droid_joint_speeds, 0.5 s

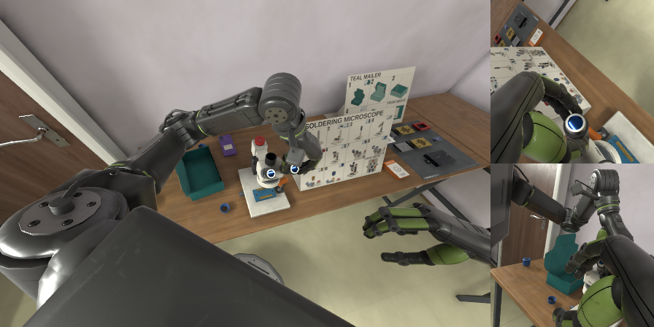R joints 1 57 7 127 133 -75 -31, 255 -165 332, -35 62 -70, 30 79 54, 46, tips 15 16 124, 24 77 126, 7 77 125, -10 40 66, -21 39 59. L joints 66 26 -54 122 67 -97 20, 379 28 293, -1 17 -98, -48 86 16, 25, tips 15 -25 124, 23 -65 125, 6 -66 125, -10 -43 56, -22 -41 51. Torso joints 462. Base. Head 26 53. Camera 89 31 663, 53 27 -80, 44 -90 0

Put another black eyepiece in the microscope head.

[0.00, 0.00, 0.00, 0.00, 0.00, 0.00, 0.00, 0.52, 0.000, 0.000, 0.000, 0.000, 0.000, 0.000, 0.000, 0.000, 0.000, 0.000, 0.000, 0.000, 0.000, 0.000, 0.000, -0.04, 0.03, -0.01, -0.02, -0.03, 0.05, -0.05, 0.89, 0.000, 0.000, 0.000, 0.000, 0.000, 0.000, 0.000, 0.000, 0.000, 0.000, 0.000, 0.000, 0.000, 0.000, 0.000, 0.000, 0.000, 0.000, 0.000, 0.00, 0.00]
